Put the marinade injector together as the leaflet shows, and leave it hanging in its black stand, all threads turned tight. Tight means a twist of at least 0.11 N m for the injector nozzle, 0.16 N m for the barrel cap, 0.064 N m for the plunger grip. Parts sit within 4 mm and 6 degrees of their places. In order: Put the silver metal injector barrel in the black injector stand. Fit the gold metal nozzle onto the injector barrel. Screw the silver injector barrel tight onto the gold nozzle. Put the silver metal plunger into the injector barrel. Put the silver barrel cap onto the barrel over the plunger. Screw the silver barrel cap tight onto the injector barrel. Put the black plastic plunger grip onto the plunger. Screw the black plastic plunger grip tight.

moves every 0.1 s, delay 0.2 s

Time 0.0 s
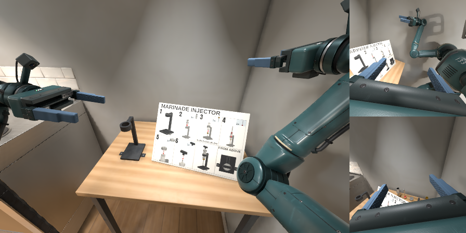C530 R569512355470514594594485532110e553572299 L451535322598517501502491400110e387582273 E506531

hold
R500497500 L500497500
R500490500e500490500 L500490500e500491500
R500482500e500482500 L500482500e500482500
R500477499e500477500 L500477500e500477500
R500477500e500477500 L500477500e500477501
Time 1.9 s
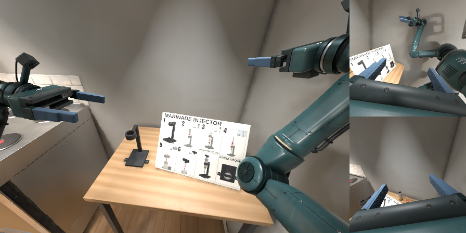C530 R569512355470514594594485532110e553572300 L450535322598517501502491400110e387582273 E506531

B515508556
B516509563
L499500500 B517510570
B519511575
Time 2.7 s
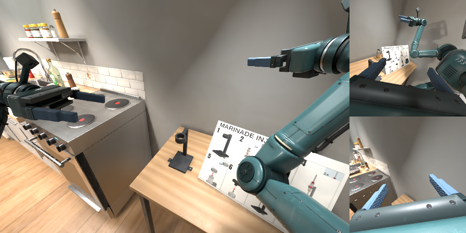C530 R569512355470514594594485532110e553572299 L450535322598517501502491400110e387582272 E506531

B519511575
B518510570
B516509564
B514507556
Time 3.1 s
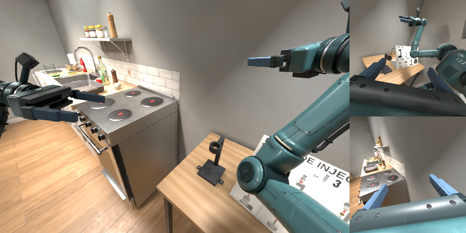C530 R569512355470514594594485532110e556572297 L450535322599517501502491400110e389582274 E506531

B512506548
B510505538
B507504528
B504502517
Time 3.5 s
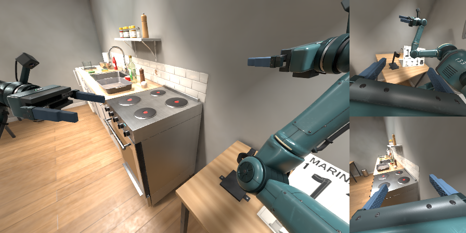C530 R569512355470514594594485532110e553572299 L450535322598517501502491400110e387582273 E506531

hold
hold
hold
hold
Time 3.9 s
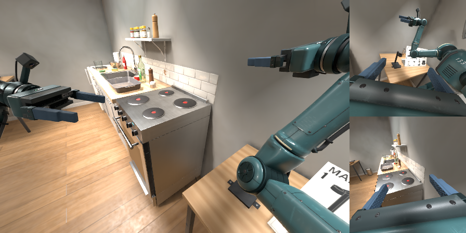C530 R569512355470514594594485532110e553572300 L451535322598517501502491400110e387582273 E506531

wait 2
R501499500501501499500
R504497501502502497500
R507494501503503494500
R511490502505505490500
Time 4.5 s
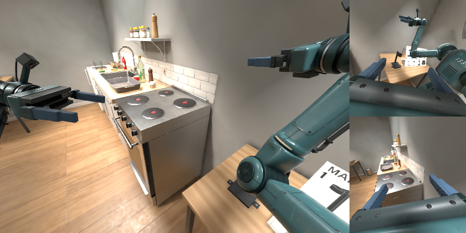C530 R569511355471514595594483531110e554572300 L451535322598517501502491400110e387582273 E506531

R514487502506507486500
R517483502508509483500
R519479501509511480500
R521477499510512476500
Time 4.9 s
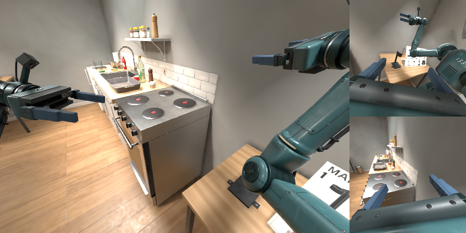C530 R573507356480511597592469523110e558572300 L451535322598517501502491400110e387582273 E506531

R522473498511514472500
R523470497511516469500
R522468495510517466500
R520466492510519462500
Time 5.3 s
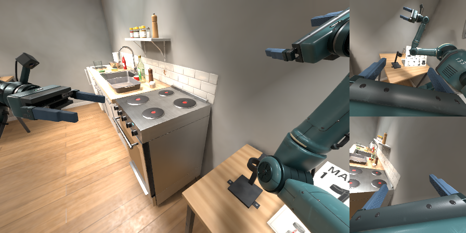C530 R582497356500500600577437500110e568571300 L451535322598517501502491400110e387582273 E506531

R517465490510521458500e540496489
R515466489509522456500e542496486
R513469489507523455500e542496483
R512473489506525455500e542496480
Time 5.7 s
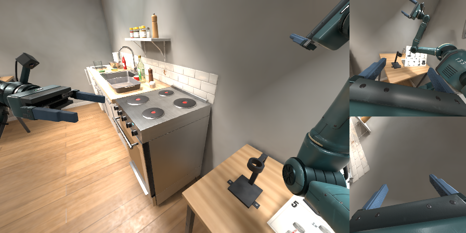C530 R591483353522479595527408473110e583569297 L451535322598517501502491400110e387582273 E506531

R511479489505526455500e542498475
R511487490503526455500e541500470
R512494491502526456500e541501465
R511502492501525458500e539501461
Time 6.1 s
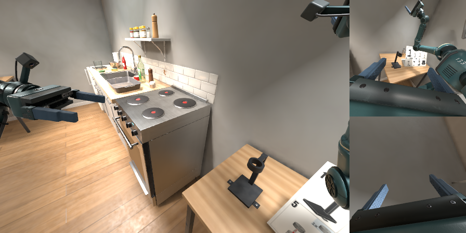C530 R596471348532452582453417469110e601567288 L451535322599517501502491400110e387582273 E506531

R510508494500524458500e537499457
R506513496498522458500e535496453
R502521499496520457500e532492451
R497528501494518455500
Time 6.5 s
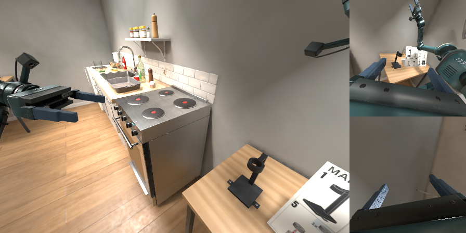C530 R601470344522432570406466497110e618568272 L450535322599517501502491400110e387582273 E506531

R494536505491516454500
R492542507488513454500
R492551507486511453500
R495559506484509453500
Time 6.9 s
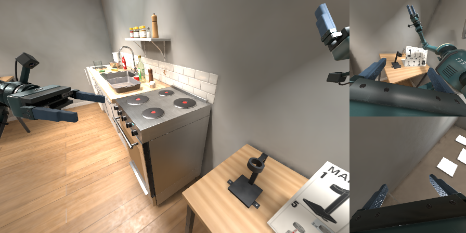C530 R600482345495432573409533524110e631563250 L450535322598517501502491400110e387582273 E506531

R500566504482507454500
R506570500480505456500
R512573494478503457500
R519572488477502458500
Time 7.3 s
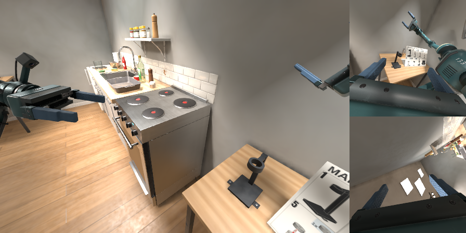C530 R598510348467471590465592517110e637545227 L450535322598517501502491400110e387582273 E506531

R524569482476500461500
R529565476475500464500
R534559471475499466500e489461485
R536551466475498468500e488464489
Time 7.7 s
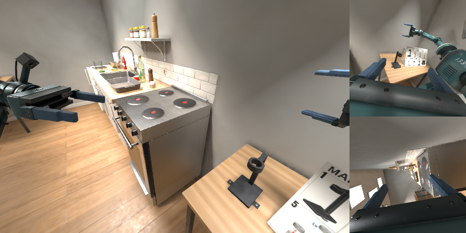C530 R605538343466518592519598488110e635532218 L451535322598517501502491400110e387582273 E506531

R537542464475499471500e487465492
R537534462476499474500e486467495
R535526462478499477500
R533519464479499479500
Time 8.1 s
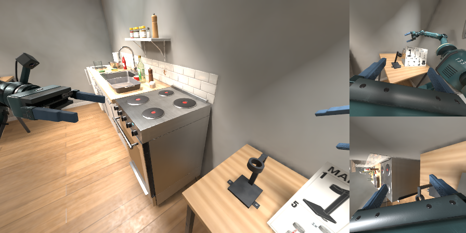C530 R622562328488566574564562454110e629513212 L451535322598517501502491400110e387582273 E506531

R530514466480499481500
R526508469483499484500
R522504473486500487500
R518502478488500490500
